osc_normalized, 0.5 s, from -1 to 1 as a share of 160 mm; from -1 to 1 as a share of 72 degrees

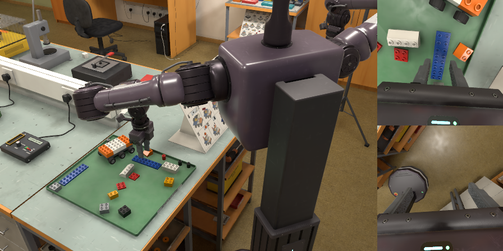R 389 -475 302, 0 0 -100, 0 -100 0, 110. L 411 327 61, 0 1 -100, 72 -69 0, 37. Base. Camera -724 498 970, 78 -25 -57, -32 -95 -3

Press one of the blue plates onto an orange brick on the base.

[0.002, -0.001, -0.001, 0.000, 0.000, 0.000, -1.00, -0.031, -0.017, -0.075, 0.003, 0.000, -0.039, 0.32, 0.000, 0.000, 0.000]
